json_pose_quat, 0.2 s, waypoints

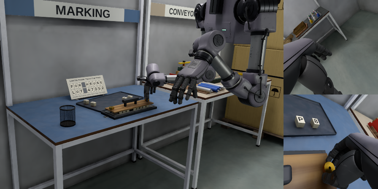R 311 -356 54, 0 0 -100, -20 -98 0, 24, tips 16 27 124, 22 66 125, 5 67 125, -12 42 56, -28 39 51. L 381 331 260, 1 0 -100, -91 -42 -1, 96, tips 15 12 123, 26 -105 124, 5 -106 125, -16 -106 122, -40 -102 103. Base. Camera 773 1148 501, -26 -93 -26, -96 26 5
{"right": {"position": [0.311, -0.356, 0.054], "rotation": [0.001, -0.995, 0.098, -0.001], "gripper": 0.024, "thumb": [0.016, 0.027, 0.124], "index": [0.022, 0.066, 0.125], "middle": [0.005, 0.067, 0.125], "ring": [-0.012, 0.042, 0.056], "little": [-0.028, 0.039, 0.051]}, "left": {"position": [0.381, 0.331, 0.260], "rotation": [0.003, -0.843, 0.537, -0.002], "gripper": 0.096, "thumb": [0.015, 0.012, 0.123], "index": [0.026, -0.105, 0.124], "middle": [0.005, -0.106, 0.125], "ring": [-0.016, -0.106, 0.122], "little": [-0.040, -0.102, 0.103]}, "base": [0.000, 0.000, 0.000]}

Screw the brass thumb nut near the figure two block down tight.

{"right": {"position": [0.309, -0.355, 0.053], "rotation": [0.001, -0.989, -0.145, 0.000], "gripper": 0.030, "thumb": [0.016, 0.023, 0.124], "index": [0.022, 0.070, 0.125], "middle": [0.005, 0.071, 0.125], "ring": [-0.011, 0.041, 0.056], "little": [-0.027, 0.039, 0.051]}, "left": {"position": [0.380, 0.330, 0.260], "rotation": [0.000, -0.840, 0.543, 0.002]}}
